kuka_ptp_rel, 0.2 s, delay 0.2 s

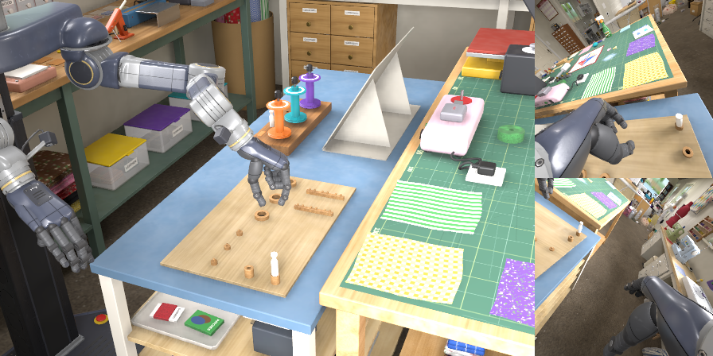R joints 43 49 -34 118 35 -116 18, 457 -258 172, 0 0 -100, 100 0 0, 96, tips 15 -12 123, 21 106 124, 4 106 125, -13 107 122, -28 104 102. L joints 19 83 -76 67 43 -83 80, 671 115 137, 9 -14 -99, -85 -52 -1, 13, tips 15 -27 124, 15 -67 125, 7 -43 74, -10 -41 66, -21 -40 59. Torso joints 525. Base. Camera 1282 -827 808, -48 73 -48, 85 53 -5

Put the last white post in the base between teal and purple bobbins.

R: PTP_REL {A1 0.18, A2 -0.49, A3 -0.27, A4 0.14, A5 -0.29, A6 0.32, A7 -0.18}
L: PTP_REL {A1 -8.23, A2 0.56, A3 0.39, A4 -12.57, A5 1.23, A6 5.71, A7 -5.30}
SET_torso({t1 2.4})
